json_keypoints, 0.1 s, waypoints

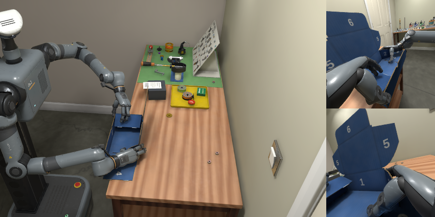R 574 -76 824, 15 86 -48, 96 0 29, 81, tips 23 -2 121, 28 96 125, 6 95 125, -13 40 67. L 469 102 879, -21 -39 -90, -74 67 -12, 62, tips 18 -7 123, 27 -85 125, 6 -86 124, -13 -40 65. Base. Camera 750 -1128 1893, -3 80 -61, 100 5 3
{"right": {"points": [556.4, -179.4, 882.2, 525.3, -75.7, 809.8, 622.4, -75.7, 839.1], "thumb": [22.5, -2.4, 121.5], "index": [28.0, 95.6, 124.8], "middle": [5.6, 95.4, 124.7], "ring": [-13.1, 40.2, 67.1]}, "left": {"points": [494.5, 149.5, 986.8, 439.1, 129.8, 874.4, 499.7, 74.8, 884.4], "thumb": [17.9, -6.8, 123.3], "index": [27.1, -85.1, 124.6], "middle": [5.6, -86.4, 124.5], "ring": [-13.2, -40.4, 65.4]}, "base": [0.0, 0.0, 0.000]}

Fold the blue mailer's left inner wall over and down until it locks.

{"right": {"points": [555.6, -178.5, 869.2, 520.2, -76.8, 792.9, 625.0, -74.8, 826.1], "thumb": [1.5, -10.6, 117.9], "index": [28.0, 94.7, 125.4], "middle": [5.6, 95.5, 124.9], "ring": [-13.1, 40.6, 66.7]}, "left": {"points": [490.9, 135.8, 990.8, 448.8, 141.9, 871.6, 491.4, 74.0, 880.4], "thumb": [16.6, -8.6, 123.4], "index": [27.0, -84.5, 124.6], "middle": [5.6, -83.7, 124.5], "ring": [-13.2, -40.4, 65.5]}, "base": [0.0, 0.0, 0.001]}
